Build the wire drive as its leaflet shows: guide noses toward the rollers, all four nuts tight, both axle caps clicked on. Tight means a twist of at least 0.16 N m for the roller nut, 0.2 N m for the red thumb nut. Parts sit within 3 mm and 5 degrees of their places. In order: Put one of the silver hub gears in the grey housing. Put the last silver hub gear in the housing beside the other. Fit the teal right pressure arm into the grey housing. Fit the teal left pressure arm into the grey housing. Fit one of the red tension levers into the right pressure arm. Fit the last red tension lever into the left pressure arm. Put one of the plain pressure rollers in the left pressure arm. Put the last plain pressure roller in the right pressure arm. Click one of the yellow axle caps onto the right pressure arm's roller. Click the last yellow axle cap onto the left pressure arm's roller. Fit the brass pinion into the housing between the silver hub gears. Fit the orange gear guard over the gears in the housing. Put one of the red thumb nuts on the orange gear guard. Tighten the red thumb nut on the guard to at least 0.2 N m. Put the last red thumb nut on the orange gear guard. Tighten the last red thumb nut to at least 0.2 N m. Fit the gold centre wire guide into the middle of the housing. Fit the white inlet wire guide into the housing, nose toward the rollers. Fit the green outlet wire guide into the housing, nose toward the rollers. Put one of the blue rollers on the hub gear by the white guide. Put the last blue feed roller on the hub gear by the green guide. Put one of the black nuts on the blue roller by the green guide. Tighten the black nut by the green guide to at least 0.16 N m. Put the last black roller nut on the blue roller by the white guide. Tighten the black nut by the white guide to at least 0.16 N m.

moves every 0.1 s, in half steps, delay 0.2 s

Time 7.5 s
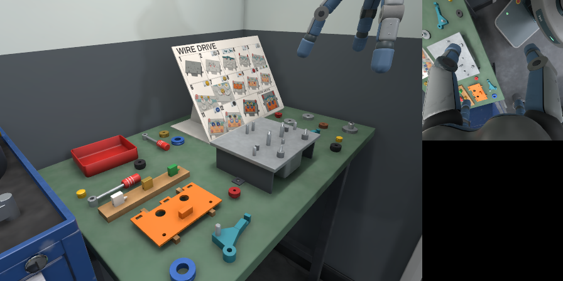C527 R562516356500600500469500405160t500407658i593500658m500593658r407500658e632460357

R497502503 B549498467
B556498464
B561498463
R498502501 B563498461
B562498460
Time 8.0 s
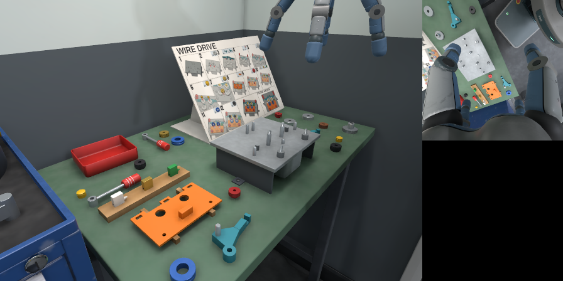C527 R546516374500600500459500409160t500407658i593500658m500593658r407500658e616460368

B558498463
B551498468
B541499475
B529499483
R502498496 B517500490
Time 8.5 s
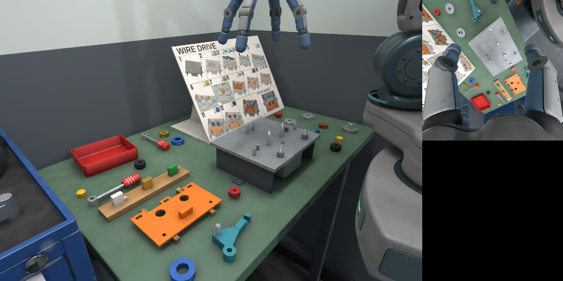C527 R525516404500600500446500416160t500407658i593500658m500593658r407500658e592460388

hold
hold
hold
hold
hold
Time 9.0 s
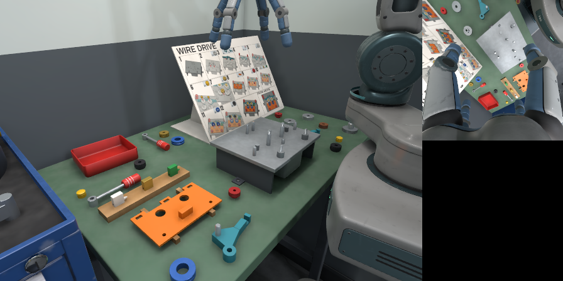C527 R521516409500600500444500417160t500407658i593500658m500593658r407500658e589460391

hold
R500504503t500504500i496500500m500496500r504500500e505500493
R504510507500502500500t500512500i488500500m500488500r512500500e510500487
R512516514500504500500t500512500
R515518521t500511499i489500499m500489499r511500499
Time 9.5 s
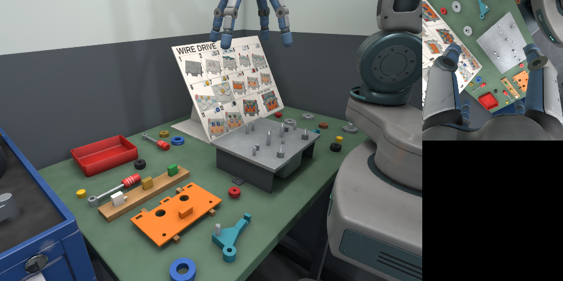C527 R521517410500600500444500417160t500408658i592500658m500592658r408500658e590460390

R519530531500506500500t500511499i490500499m500490499r510500499
R521538534500508500500t500512500i489500500m500489500r511500500
R525544539502510499500t500513500i488500500m500488500r512500500
R528546542503510500500t500513500i488500500m500488500r512500500
R526548543501508502500t500512500i488500500m500488500r512500500
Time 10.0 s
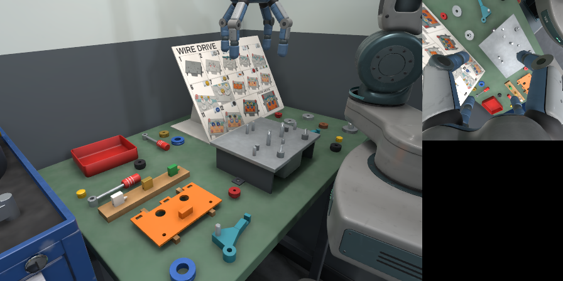C527 R525524416500600499440499420128t500428657i575500657m500575657r425500657e592460389

R525548542500508500500t500512500i488500500m500488500r512500500
R525548542500510500500t500512500i488500500m500488500r512500500
R525550542500510500500t500512500i488500500m500488500r512500500
R525550539501508502500t500512500i488500500m500488500r512500500
R524552538503508500500t500512500i488500500m500488500r512500500
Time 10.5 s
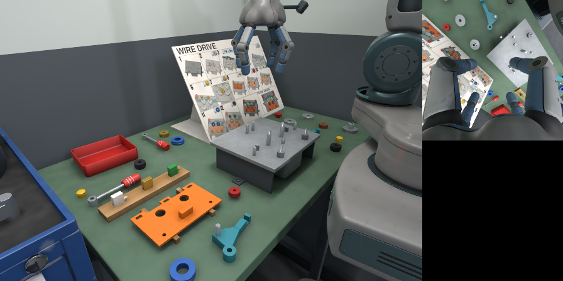C527 R532536427500600499434500425091t500447657i557500658m500557658r443500658e593460391

R521554534503508500500t500512500i488500500m500488500r512500500
R520558533500508500500t500512500i488500500m500488500r512500500
R520558530500506500500t500512500i488500500m500488500r512500500
R519560529500506500500t500505500i488500500m500488500r512500500
R516560526501506502500t500505500i488500500m500488500r512500500
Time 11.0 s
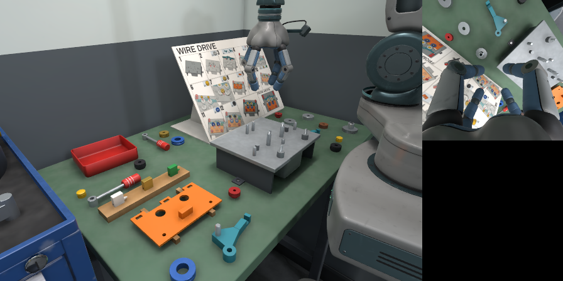C527 R539552437500600499428500431051t500468657i538500658m500538658r462500658e590461396

R515562524501506502500t500504499i495500498m500495498r505500498
R514560522503504500500t500515494i483500492m500483492r517500492
R512556521502504499500t500504499i493500498m500493498r507500498
R513546518500504500500t500508497i484500494m500484494r516500494
R510536515501504502500t500493503i506500504m500506504r494500504
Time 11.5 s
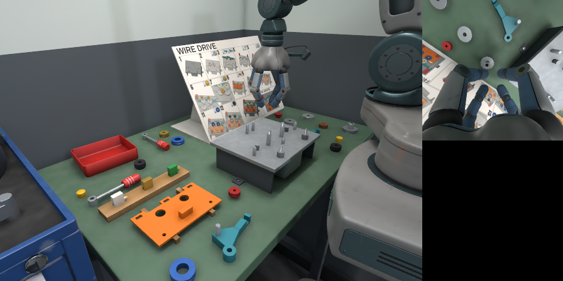C527 R542566443500600500425500434028t500478656i524500656m500524656r476500656e587462401

R505524509
R501514504
R501506502t500498501
R501502502
hold
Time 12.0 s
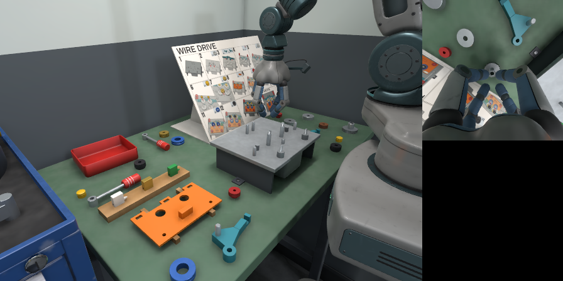C527 R544575446500600500424500435028t500476657i523500657m500523657r477500657e584464406

R500500500
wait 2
R500512500
R500526500
R500534500
R500534500
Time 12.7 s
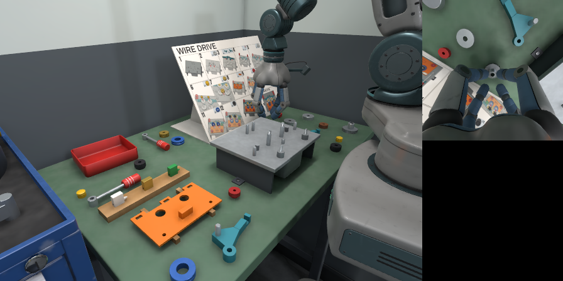C527 R544578447500600500424500435030t500476657i524500657m500524657r476500657e582465407

R500530500500502500500
R500524500t500504500i496500500m500496500r504500500
R500514500500500500500
Rt500504500i496500500m500496500r504500500
Rt500504500i496500500m500496500r504500500
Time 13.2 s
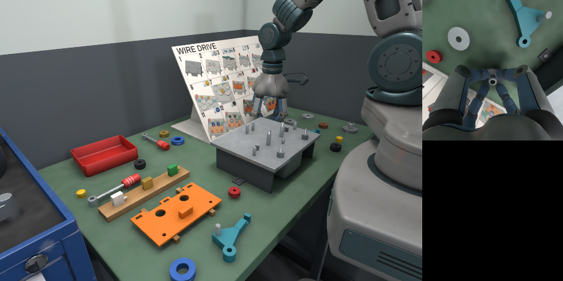C527 R544584447500600500423500436026t500478657i523500657m500523657r477500657e579467410

Rt500504500i496500500m500496500r504500500
Rt500504500i496500500m500496500r504500500
Rt500499500i495500500m500496500r504500500
Rt500501500i499500500m500499500r501500500
Rt500505498i493500497m500493497r507500497
Rt500510495i487500493m500487493r513500493
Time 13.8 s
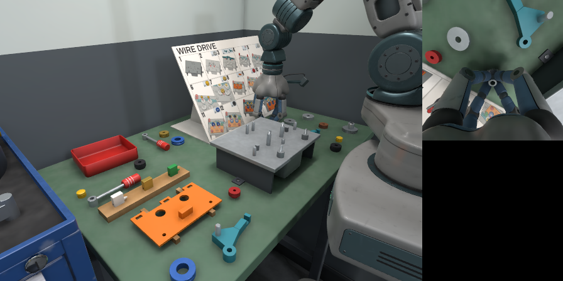C527 R545585447500600500423500436017t500482658i518500658m500517658r483500658e579467411

R500492500
R500476500t500508496
R499458496500502500500i488500493
R497442484500506500500i487500493
R493428464500510500500t500508496m500487493r513500493
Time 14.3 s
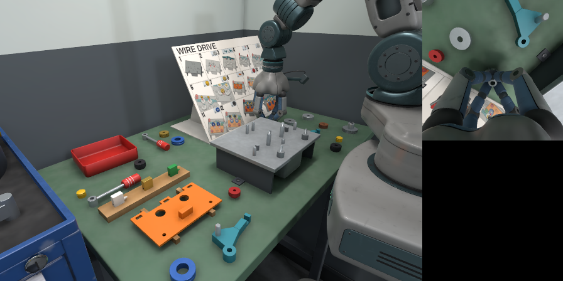C527 R545582447500600500423500436014t500484657i516500657m500516657r484500657e580467410

R491418442500518500500t500509495i486500492m500485492r514500492
R487422422499524498500t500510495i484500491m500484491r516500491
R481436403499530498500t500511495i483500491
R480450392499534498500
R480458389497536500500m500484491e546498464
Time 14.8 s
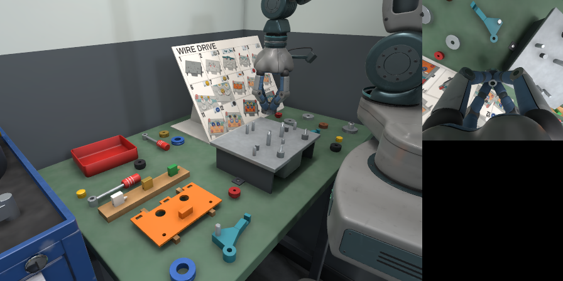C527 R542563433500600501415500448013t500484656i516500657m500516657r484500657e590461396

R480466386497536500500
R482474385497536500500
R480486386497534500500
R480498392497534500500e502502514
R483504412497528500500e490496519
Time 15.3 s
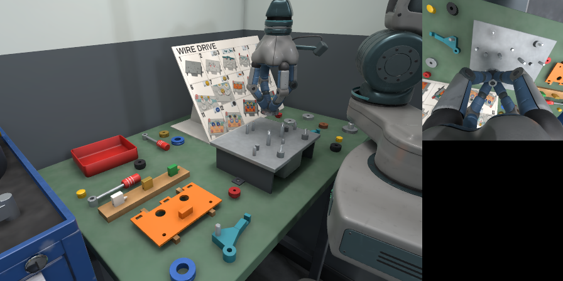C527 R537554404499600501403500477013t500484657i516500657m500516657r484500657e601461387

R490506438497520500500
R494504465497510500500
R497502484
hold
hold
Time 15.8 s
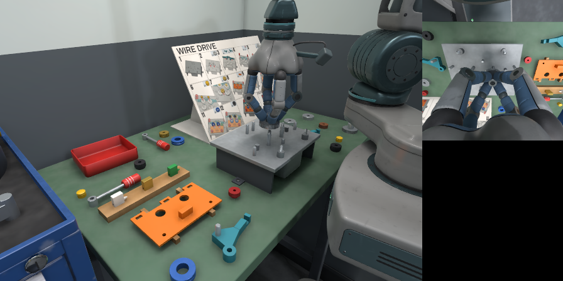C527 R533555388500600500400500495013t500484657i516500657m500516657r484500657e600461390

R499500498
hold
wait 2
R503502500
R503506500
R502508499
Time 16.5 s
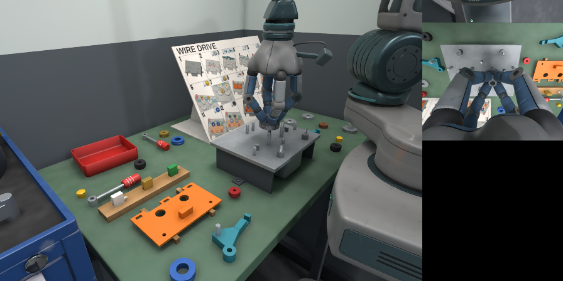C527 R533555387500600500400500495013t500484657i516500657m500516657r484500657e600461390

R502508499
R500508500
R500510500
R500512500
R500514500
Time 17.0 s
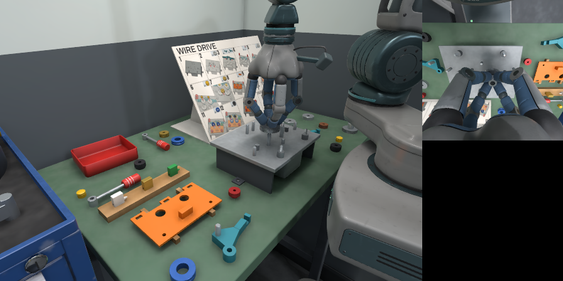C527 R534557387500600500400500495013t500484657i516500657m500516657r484500657e599460390

R500514500
R500512500
R500508500
hold
hold
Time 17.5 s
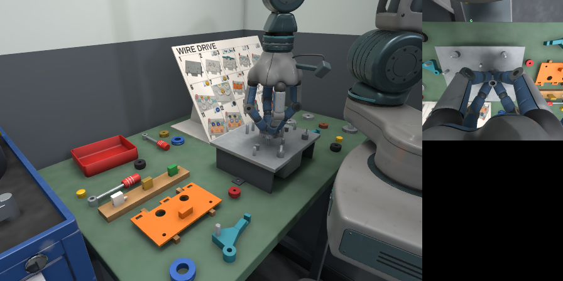C527 R534561387500600500400500495013t500484657i516500657m500516657r484500657e597460390

hold
R500510500
R500522500
R500528500
R500528500t500508496i488499493m500487493r512499493
R500518500t500503499i496500498m500496498r504500498
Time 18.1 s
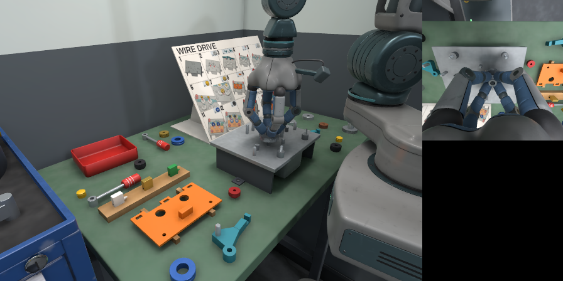C527 R534564387500600500400500495013t500484657i516500657m500516657r484500657e594460390

Rt500499500i501500500m500501500r499500500
Rt500497500i503500500m500503500r497500500
Rt500495500i504500500m500504500r496500500
hold
Rm500503500r497500500
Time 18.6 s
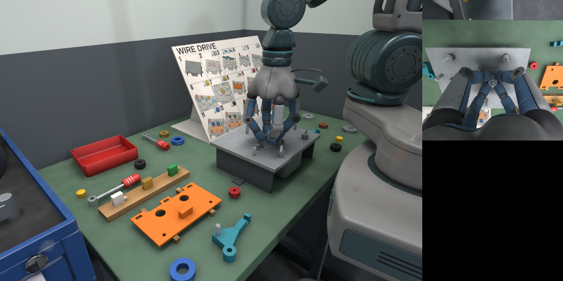C527 R534567387500600500400500495017t500482657i518500657m500518657r482500657e593460390

Ri502500500m500502500
R500490500t500499500m500502500r498500500
R500474500
R501458502t500497500i503500500m500503500r497500500
R504446502
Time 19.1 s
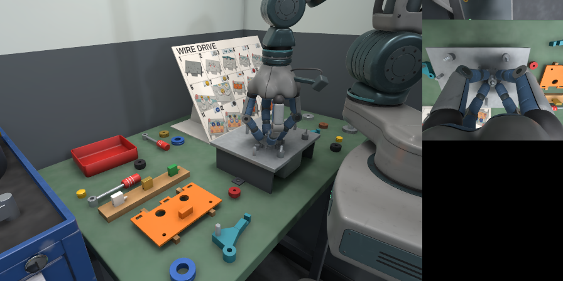C527 R534566387500600500400500495025t500478657i522500657m500522657r478500657e593460390

R516454513i502500501r498500501
R537478529
R561498545
R581508560
R592512569
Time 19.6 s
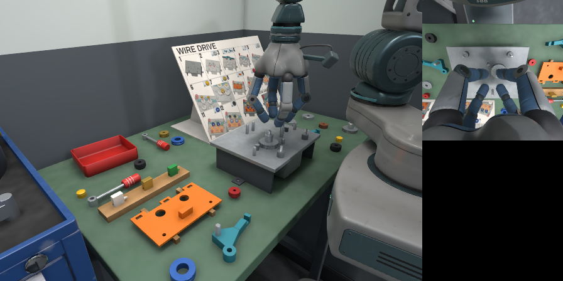C527 R539556391499600500400499495030t500475657i525500658m500525657r475500658e604461390

R597514572
R597516572e543488464
R597514572
R599514571502502499500
R596514574
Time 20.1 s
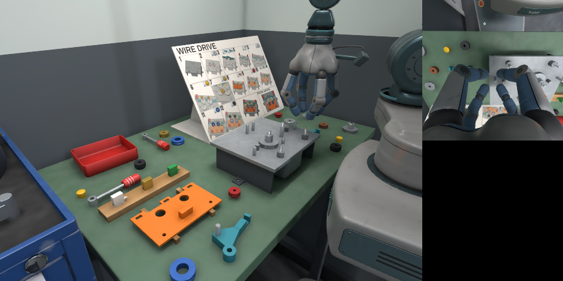C527 R566560411499600499400499495031t500475657i525500658m500525657r475500658e621461379

R596514574e505494491
R597514575e504496505
R599518571
R593524573
R588532570
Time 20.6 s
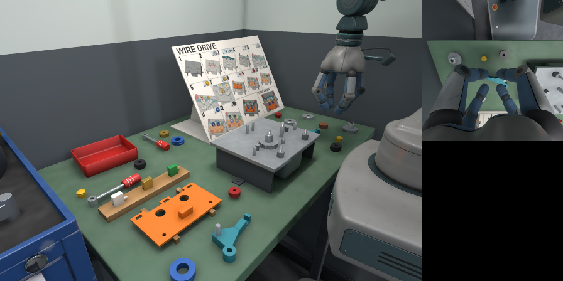C527 R589563427499600499400499496031t500475657i525500658m500525657r475500658e623460377

R581544562
R564544548
R542536535
R523520518
R509508508
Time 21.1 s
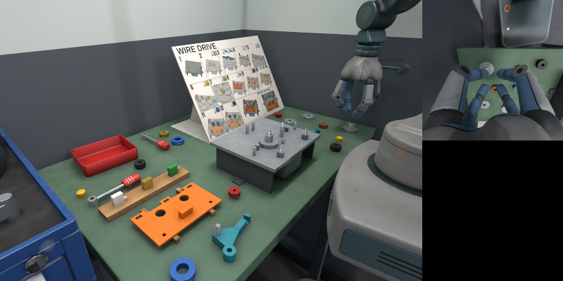C527 R610574443499600499400499496031t500475657i525500658m500525657r475500658e623463389

R501502502
hold
hold
hold
hold
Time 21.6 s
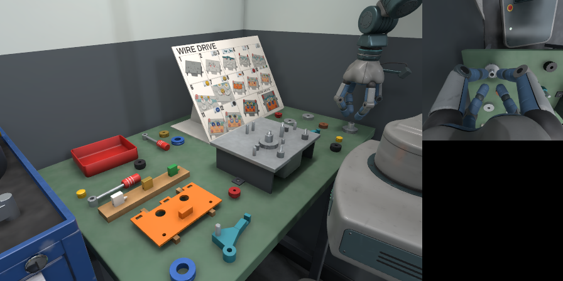C527 R611575444500600500400500496031t500475657i525500658m500525657r475500658e623463390

hold
R498500501
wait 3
R500512500
R500524503
R500534503
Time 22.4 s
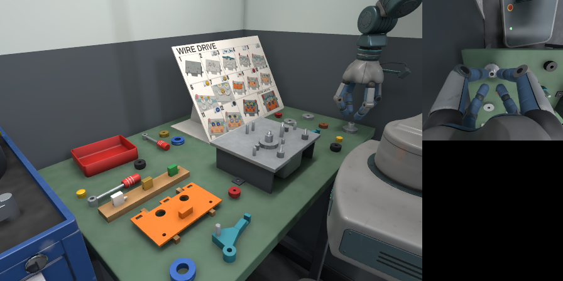C527 R611575444500600500400500496031t500475657i525500658m500525657r475500658e622463391

R500534503
R500530500
R500524500t500504501i494500500m500496501r506500500
R500514500
Rt500505500i494500500m500496500r506500500
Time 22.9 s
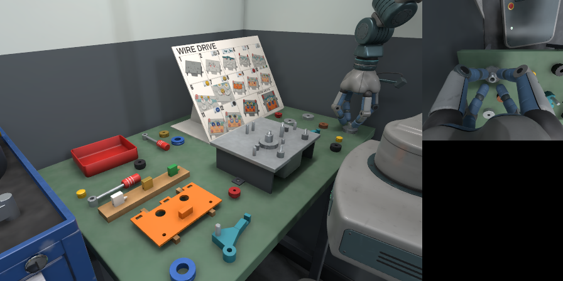C527 R611583445500600500400500496031t500475657i525500658m500525657r475500658e621465396

R500500500t500506500i494500500m500494500r506500500
Rt500506500i494500500m500494500r506500500
Rt500503500i499500500r506500500
Rt500500499i500500499m500494500r501500499
Rt500505498i492500497m500495498r506500497
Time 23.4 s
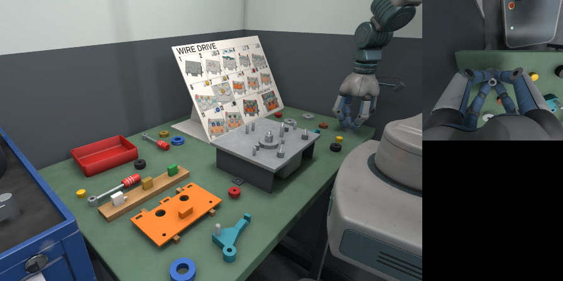C527 R611584445500600500400500496017t500482658i518500659m500518658r483500658e621465398

Rt500510495i485500493m500489494r512500493
Rt500512495i483500492m500487492r515500492
R500492500r516500492
R500474500i484500491m500487492
R492460494i483500491m500486492
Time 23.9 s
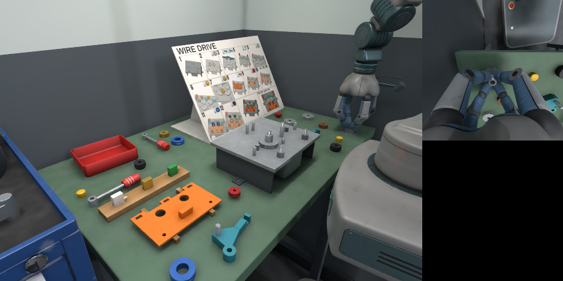C527 R611584445500600500400500496013t500484658i516500658m500516658r484500658e621465398

R475454482t500511495r516500492
R450452466t500512494i481500491m500484492r518500491
R428446451t500513493i480500489m500483490r520500489
R413444440
R406446435m500482490
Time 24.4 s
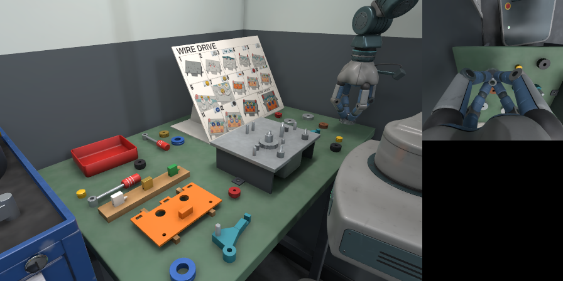C527 R604574440500600501400500496013t500484658i516500658m500515657r485500658e621462389

R405452434
R404458432
R401462432
R400464430
R400466430
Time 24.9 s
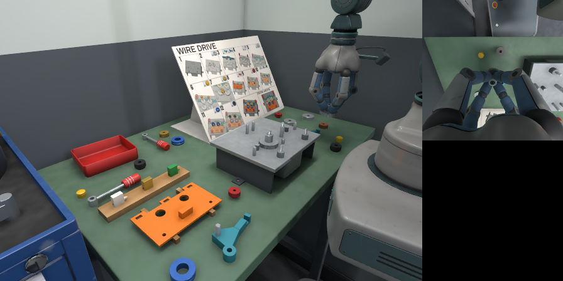C527 R580561423500600501400500496013t500484658i516500658m500515657r485500658e622460377

R398466429e474496525
R398474432
R404488432
R417500445
R441506461
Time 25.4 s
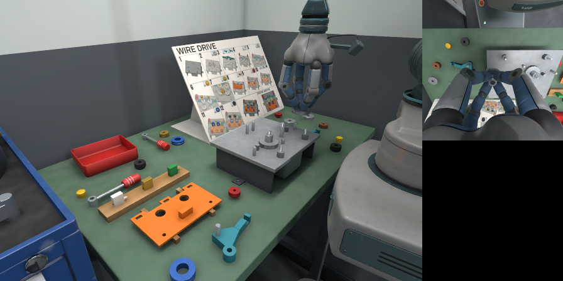C527 R554553406500600501400500496013t500484658i516500658m500515657r485500658e618460382

R469506476
R487504490
hold
hold
hold
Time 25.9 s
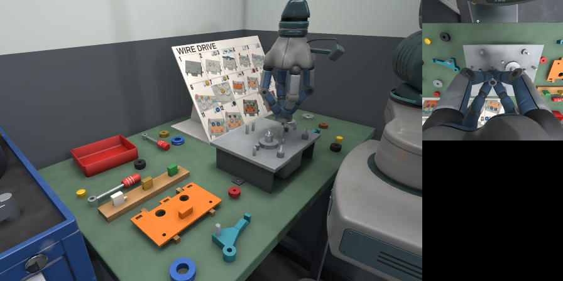C527 R543555398500600500400500496013t500484658i516500658m500515657r485500658e608460386

hold
R503502500
R503506500
R502506499
R500506500
R500508500
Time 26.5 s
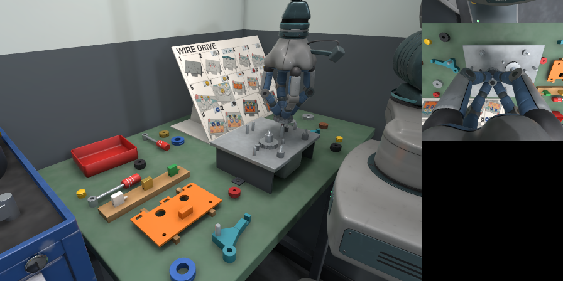C527 R544555398500600500400500496013t500484658i516500658m500515657r485500658e608460386

R500510500
R500512500
R500514500
R500514500i479499489m500483491r520499489
R500512500
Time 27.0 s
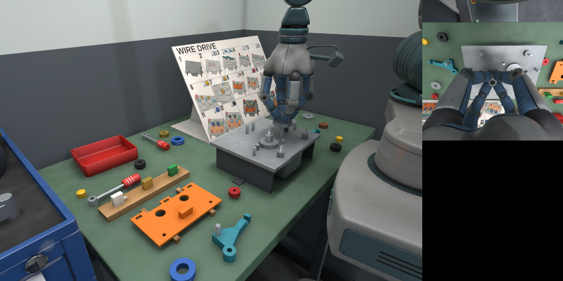C527 R544559398500600500400500496013t500484658i516500658m500515657r485500658e607460386

R500508500
hold
hold
hold
R500510500
R500522500
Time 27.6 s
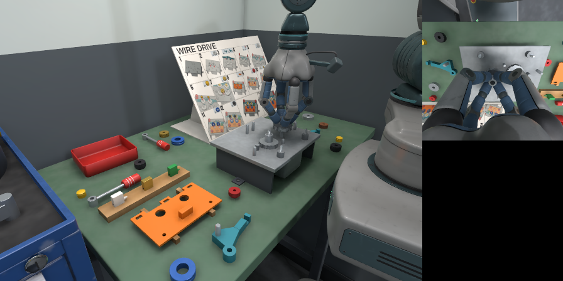C527 R544561398500600500400500496013t500484657i516500658m500516657r485500658e606460386

R500530500
R500528500t500509496i484499492m500487493r515499492
R500516500t500503499i494500498m500495498r505500498
Rt500499500i501500500m500501500r499500500
R500500500t500497500i503500500m500503500r497500500
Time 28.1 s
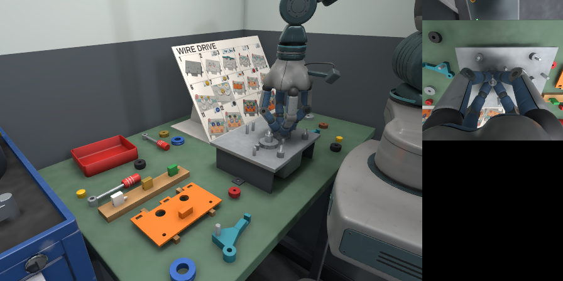C527 R544566398500600500400500496013t500484658i516500658m500516657r485500658e603460387

Rt500495499i505500499m500505499r495500499
Rt500494499i507500498m500507499r493500499
Rt500496500i505500499m500505500
Ri502500500r497500500
R500490500
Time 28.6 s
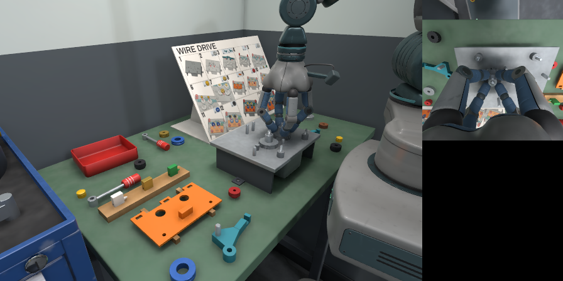C527 R544567398500600500400500496027t500477657i523500657m500523657r477500657e602460387

R500474500
R505454506500512500500t500502499i497500498m500498499r503500499
R513438512500532500500t500506498i491500496m500492497r509500497
R521440522500552500500t500502499i496500499m500497499r503500499
R529458528500566500500t500505498i491500497m500493497r508500497
